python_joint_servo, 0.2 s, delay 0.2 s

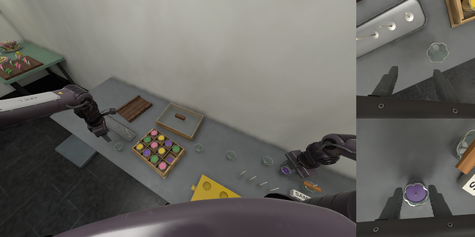R joints 89 102 -127 91 -52 0 -10, 241 -587 897, 0 0 -100, -100 2 0, 42. L joints 97 41 -126 77 -60 12 -124, 545 310 970, 0 0 -100, -95 -31 0, 58. Torso joints 869. Base. Head -9 52. Camera 130 -13 1573, 61 -9 -79, -15 -99 0
right.servo_j([1.553, 1.784, -2.217, 1.583, -0.907, -0.006, -0.183])
right.gripper.move(0.042)
left.servo_j([1.698, 0.723, -2.202, 1.350, -1.049, 0.210, -2.172])
left.gripper.move(0.058)
torso.move(0.869)
base.move(0.000, 0.000, 0.000)
head.move(-0.153, 0.901)

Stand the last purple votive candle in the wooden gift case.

right.servo_j([1.553, 1.804, -2.187, 1.597, -0.937, -0.013, -0.191])
right.gripper.move(0.035)
head.move(-0.151, 0.900)
